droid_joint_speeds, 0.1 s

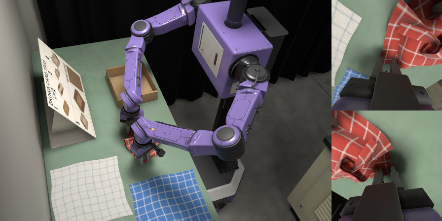R joints 76 3 81 72 -73 -92 33, 482 66 14, 0 0 -100, 91 -41 0, 23. L joints 87 51 69 102 -75 -80 9, 480 228 14, 0 0 -100, -92 -40 0, 24. Torso joints 763. Base. Camera 706 937 1185, -26 -60 -75, -94 33 7

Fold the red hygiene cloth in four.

[-0.02, -0.02, -0.01, -0.04, -0.01, 0.02, -0.03, 0.73, -0.02, -0.02, -0.01, -0.03, -0.01, 0.03, -0.02, 0.75, 0.000, 0.000, 0.000, 0.00]
